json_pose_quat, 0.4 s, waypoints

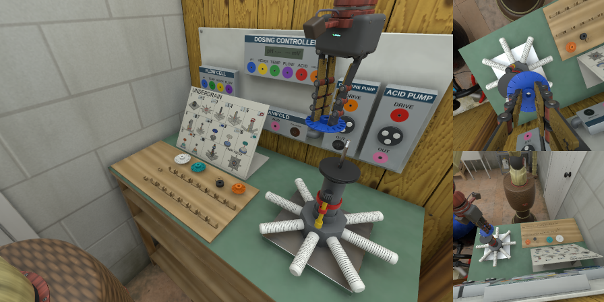R 584 -342 375, 1 0 -100, 57 82 1, 22. Base. Camera 112 -348 571, 73 39 -56, 45 -89 -3
{"arm": {"position": [0.584, -0.342, 0.375], "rotation": [0.005, 0.298, 0.955, 0.001], "gripper": 0.022}, "base": [0.000, 0.000, 0.000]}

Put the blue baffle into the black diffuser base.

{"arm": {"position": [0.573, -0.399, 0.370], "rotation": [0.003, 0.310, 0.951, -0.003], "gripper": 0.014}}
